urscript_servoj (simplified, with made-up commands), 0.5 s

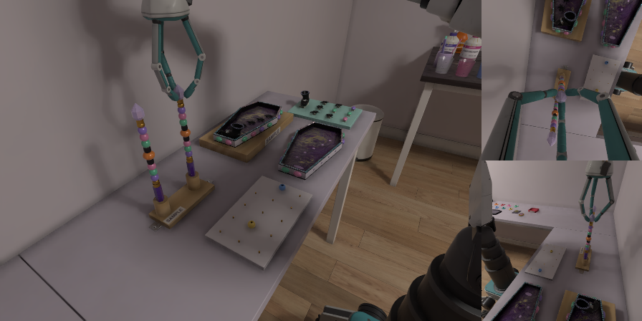R joints 106 16 -84 90 101 -99 -87, 601 36 274, 0 0 -100, -96 29 0, 18, tips 0 -17 199, 13 7 199, -13 7 199. Torso joints 296. Camera 167 430 492, 47 -67 -57, -83 -56 -3
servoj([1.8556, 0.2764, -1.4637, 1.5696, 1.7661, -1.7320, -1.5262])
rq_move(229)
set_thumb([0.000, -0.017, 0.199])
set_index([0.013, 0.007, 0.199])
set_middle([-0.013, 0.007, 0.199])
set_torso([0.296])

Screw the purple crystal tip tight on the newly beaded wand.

servoj([1.9147, 0.2785, -1.5426, 1.5675, 1.8222, -1.6705, -0.2639])
rq_move(251)
set_thumb([0.000, -0.007, 0.196])
set_index([-0.001, -0.001, 0.194])
set_middle([0.001, 0.000, 0.194])
